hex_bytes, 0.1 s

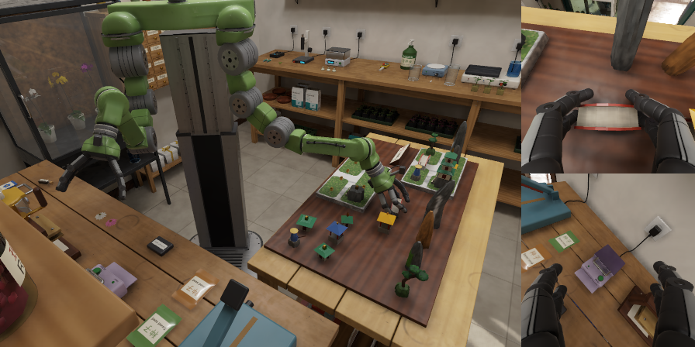R -473 493 701, -15 71 -69, -92 -36 -16, 126, tips 18 -74 147, 18 74 147, -18 74 147, -18 -74 147. L 458 754 904, 57 76 -31, -47 0 -88, 45, tips 18 32 147, 18 -29 146, -18 -50 147, -18 50 147. Base. Camera 793, -3 55 84, 100 5 0

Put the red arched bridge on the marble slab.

800800800800800800000800800800800800800800800800800800800800800800800800800CE98007CA7F380084D7E78008577F38007A77F3800800800
